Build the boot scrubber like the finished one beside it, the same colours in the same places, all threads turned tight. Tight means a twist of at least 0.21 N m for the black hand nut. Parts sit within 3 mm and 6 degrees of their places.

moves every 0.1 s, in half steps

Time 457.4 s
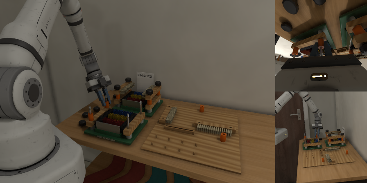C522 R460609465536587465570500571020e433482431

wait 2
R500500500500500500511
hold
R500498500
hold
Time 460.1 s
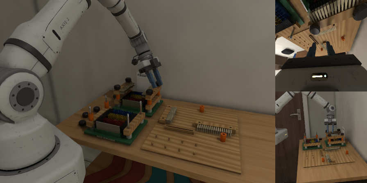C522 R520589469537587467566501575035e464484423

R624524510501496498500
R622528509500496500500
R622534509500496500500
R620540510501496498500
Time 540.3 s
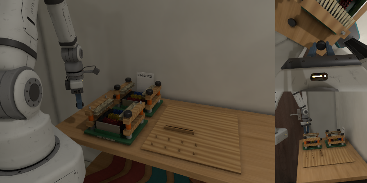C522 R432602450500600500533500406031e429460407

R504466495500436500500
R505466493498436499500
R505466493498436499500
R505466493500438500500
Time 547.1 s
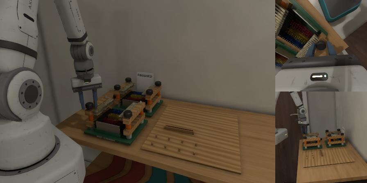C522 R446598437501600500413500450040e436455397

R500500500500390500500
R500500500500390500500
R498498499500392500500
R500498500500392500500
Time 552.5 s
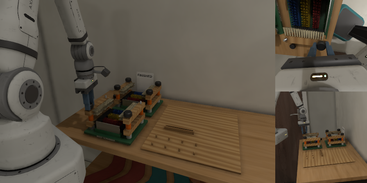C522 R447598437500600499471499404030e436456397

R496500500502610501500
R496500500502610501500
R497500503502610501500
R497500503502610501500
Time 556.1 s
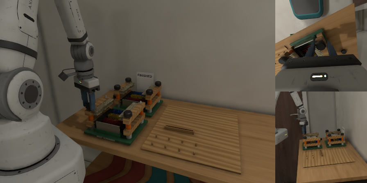C522 R446598437500600500422500562040e436456397

R500500500501476498500
hold
R498498499500500500500
hold
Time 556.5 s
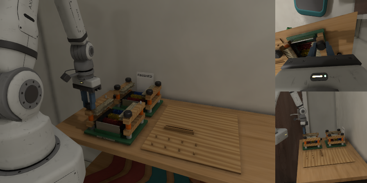C522 R446598437500600500416500553030e436456397

hold
hold
hold
R498500499500546500500
R498500499500592500500
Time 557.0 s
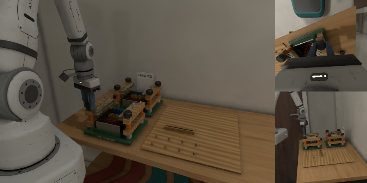C522 R446598437500600500423500564030e436455397

R498500499499608502500
R498500499501610503500
R498500499500610500500
R498500499500610500500
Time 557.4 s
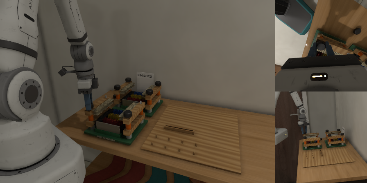C522 R446598437500600500494500600030e436456397

R498500499502610501500
R498500499502610501500
R498500499502610501500
R498500499502608501500
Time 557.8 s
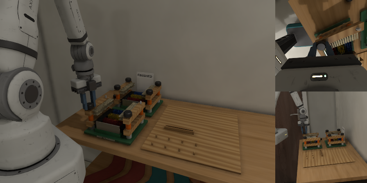C522 R446598437500600500576500565030e436456398

R498500499502608501500
R498500499502610501500
R498500499502610501500
R498500499502610501500
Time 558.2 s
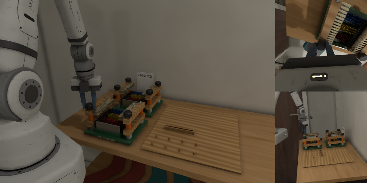C522 R446598437500600500599500489030e436456397

R498500499500610500500
R498500499499608502500
R498500499501608503500
R498500499501610503500
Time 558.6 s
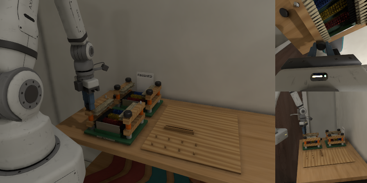C522 R446598437501600500568499427030e436456398

R498500499501610503500
R498500499501610503500
R498500499502610501500
R497500501502608501500
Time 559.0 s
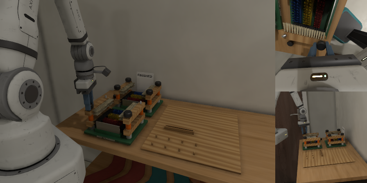C522 R446598437500600499482499402030e436456398

R497500501502608501500
R497500501502610501500
R497500501502610501500
R497500501502610501500
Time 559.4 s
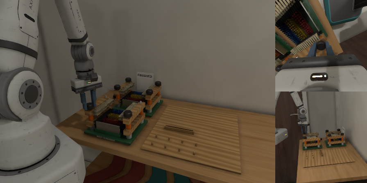C522 R446598437500600499416500446030e436456398

R497500501502610501500
R497500501502602501510
R497498501502562501500
R497498501503514499500
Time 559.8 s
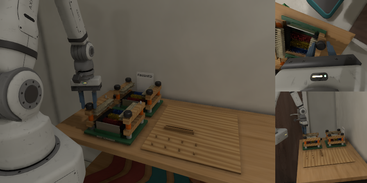C522 R446598437500600500400500501040e436456398

R500500500501456498500
R500500500500412500500
R500500500500394500500
R500500500500392500500
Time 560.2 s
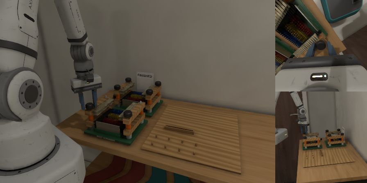C522 R446598437500600500419500441040e436456397

R500500500500392500500
R500500500500392500500
R500500500500390500500
R501498498501390498500
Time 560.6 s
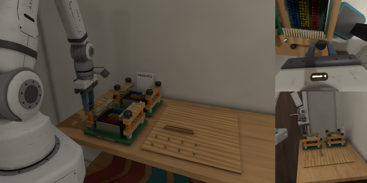C522 R446598437500600500478500403040e436456398

R500498500501392498500
R500500500498392499500
R500500500498390499500
R500500500500390500500
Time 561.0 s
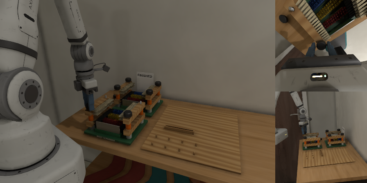C522 R446598437500600500564500424040e436456398

R500500500500392500500
R500500500501392498500
R500500500501390498500
R500500500500390500500
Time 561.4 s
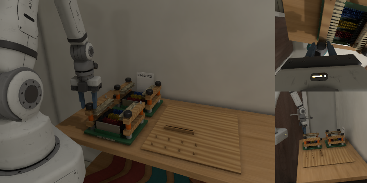C522 R446598437500600500599500485040e436456397

R500500500498392499500
R500500500498392499500
R500498500500392500500
R500498500500392500500
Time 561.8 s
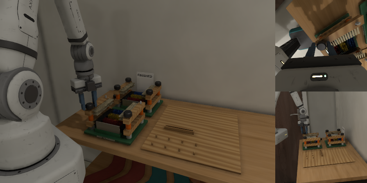C522 R446598437500600500572500569040e436456398

R500500500501390498500
R500500500501390498500
R500500500500392500500
R501500498500392500500
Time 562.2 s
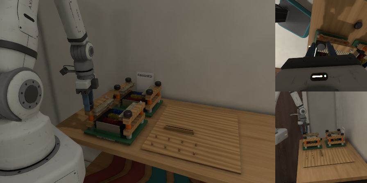C522 R446598437500600500499500600040e436456398

R500500500500390500500
R500500500500390500500
R500500500500392500500
R500500500501400498460
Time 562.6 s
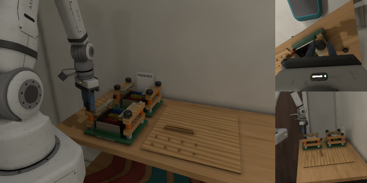C522 R446598437500600500426500568040e436456398

R500498500501436498500
R500498500500474500500
hold
hold
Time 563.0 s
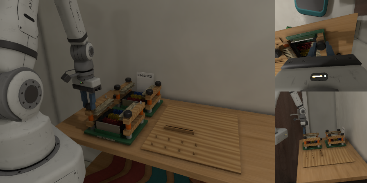C522 R446598437500600500414500551030e436456398

hold
hold
R499500502500548500500
R499500502500592500500
R499500502502610501500
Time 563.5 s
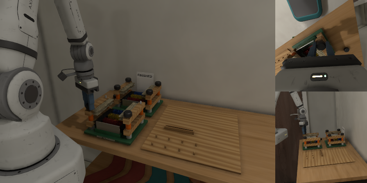C522 R446598437500600500435500576030e436456398

R499500502502612501500
R500500500501610503500
R500500500501608503500
R500500500502610501500
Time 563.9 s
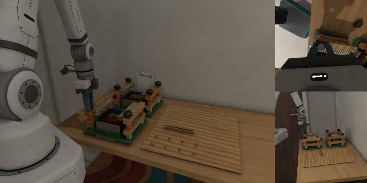C522 R446598437500600500512500599030e436456398

R500500500502610501500
R500500500502610501500
R500500500502610501500
R498500499502610501500
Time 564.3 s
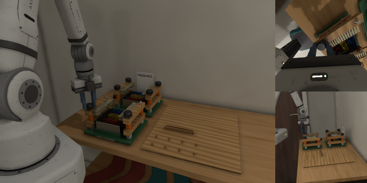C522 R446598437500600500581500558030e436456398

R498500499502610501500
R498500499500610500500
R498500499500610500500
R498500499500608500500
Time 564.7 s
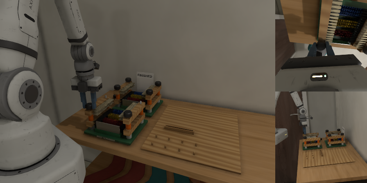C522 R446598437500600500595500469030e436456398

R498500499500608500500
R498500499502610501500
R498500499502610501500
R496500498501610503500
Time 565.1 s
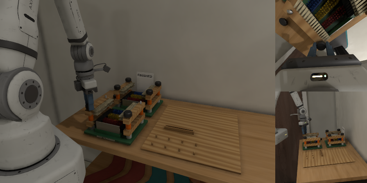C522 R446599437501600500542500409030e436456398

R496500498501610503500
R496500498501608503500
R496500500501608503500
R497500501502610501500
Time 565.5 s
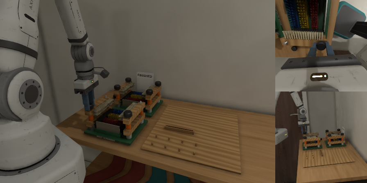C522 R446599437500600499472500404030e436456398

R497500501502610501500
R497500501502610501500
R497500501502610501500
R497500501502608501500
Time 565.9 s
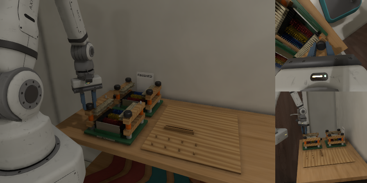C522 R446599437500600499406500465030e436456398

R497500501502600501510
R497500501502564501500
R497500501502514501500
R500498500500456500500
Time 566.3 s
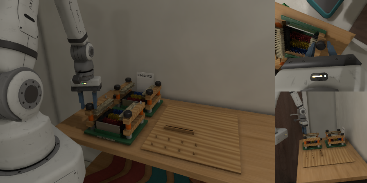C522 R446599437500600500400500500040e436456398

R500498500501412498500
R500500500501394498500
R500500500500392500500
R500500500500392500500
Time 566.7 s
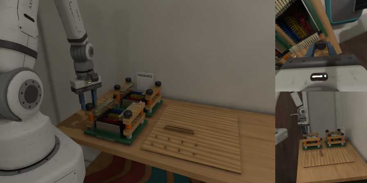C522 R446599437500600500432500426040e436456398

R500500500500390500500
R500500500498390499500
R500500500498392499500
R500500500500392500500
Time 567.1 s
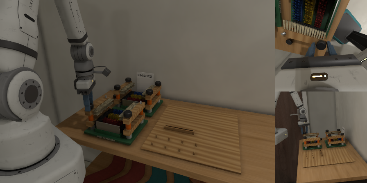C522 R446599437500600500508500400040e436456398

R500500500500390500500
R500498500500390500500
R500500500500392500500
R500500500501392498500
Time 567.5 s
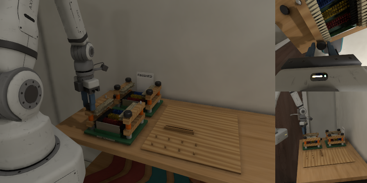C522 R446599437500600500571500430040e436456398

R500500500501390498500
R500498500500390500500
R501500498500392500500
R500500500500392500500
